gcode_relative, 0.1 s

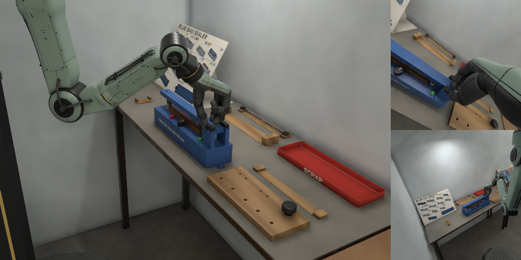R 465 -236 156, 1 -1 -100, 100 -9 2, 12, tips 19 40 149, 31 71 150, 8 70 150, -14 48 78. Base. Camera -225 -1154 671, 51 74 -43, 83 -56 2

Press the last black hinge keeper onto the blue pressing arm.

G91 G1 X-0.1 Y0.1 Z0.3 A0.1 B0.1 C0.0 S2.4
M100 (thumb) 0.1 1.9 0.0
M100 (index) 0.0 -2.5 0.0
M100 (middle) 0.0 -2.5 0.0
